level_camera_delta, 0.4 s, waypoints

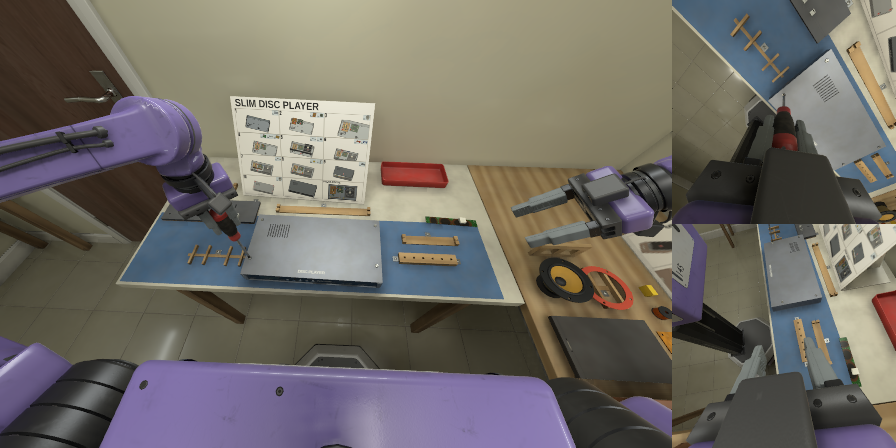R 344 331 227, -70 71 5, 7 0 100, 55. L -231 382 268, 0 100 0, 81 0 59, 30. Base. Head 2 55. Camera 590, 0 82 57, 100 0 0

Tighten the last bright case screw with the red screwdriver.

R500500500500499500500 L503502501500636500491 B500500500
